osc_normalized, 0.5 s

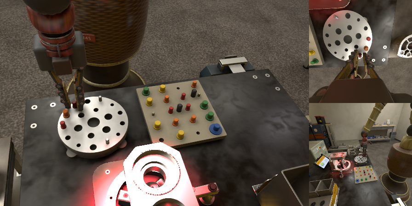R 529 66 58, 0 0 -100, 35 -94 0, 15. Base. Camera 920 265 547, -65 0 -76, -10 99 8

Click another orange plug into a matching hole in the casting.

[-0.002, 0.031, 0.109, 0.010, -0.007, 0.000, 0.63, 0.000, 0.000, 0.000]
